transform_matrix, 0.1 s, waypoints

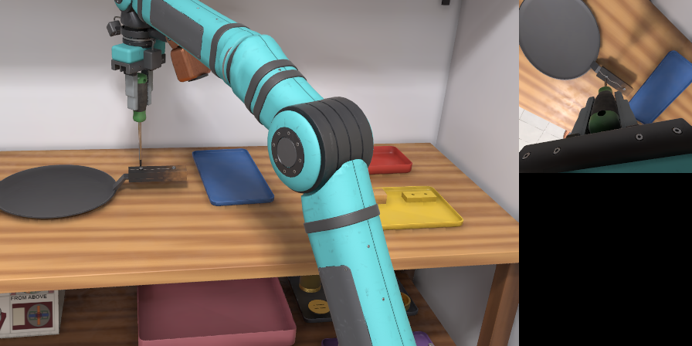R 702 545 205, 1 2 -100, 89 -46 0, 32. Camera -545 247 636, 91 3 -42, 6 -100 6
matrix: 0.462 0.887 0.011 0.702 0.887 -0.462 0.017 0.545 0.021 0.002 -1.000 0.205; gripper: 0.032

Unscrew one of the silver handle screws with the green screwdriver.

matrix: 0.086 0.996 0.004 0.704 0.996 -0.086 0.023 0.544 0.023 0.002 -1.000 0.197; gripper: 0.022
